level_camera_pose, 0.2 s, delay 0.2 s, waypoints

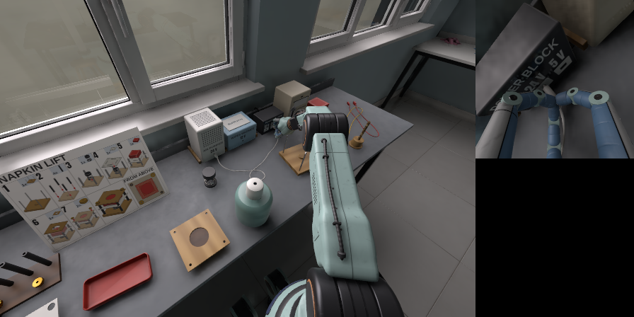R 217 686 852, -29 71 65, 61 65 -44, 1, tips 0 -6 130, 9 5 133, -9 4 133. Base. Camera 720, 0 74 68, 100 0 0
R554672463471571565561565456001t500500500i500500500m500500500 B500500500

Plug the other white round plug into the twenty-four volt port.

R554672464471571565561565456000t500505497i488494491m512494491
